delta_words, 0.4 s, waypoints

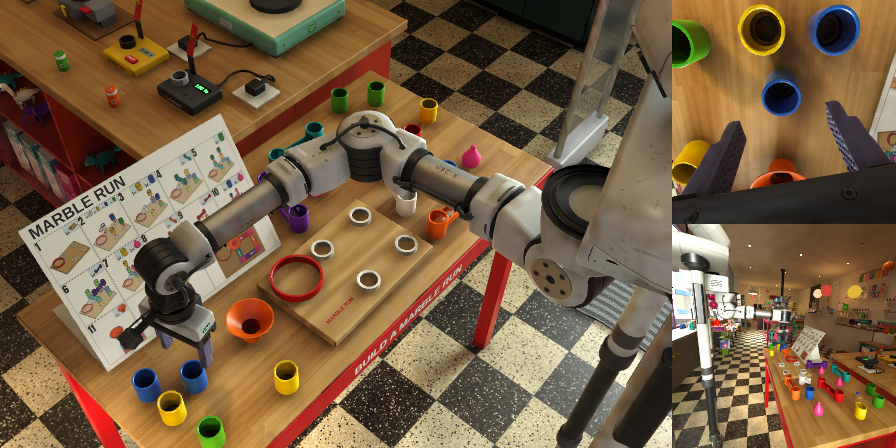R -250 1032 644, -1 100 0, -89 -1 46, 68. Base. Camera 1145, 0 74 67, 100 0 0

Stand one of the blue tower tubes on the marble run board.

R right 1 down 82 near 4 tipaway 0 B500500500
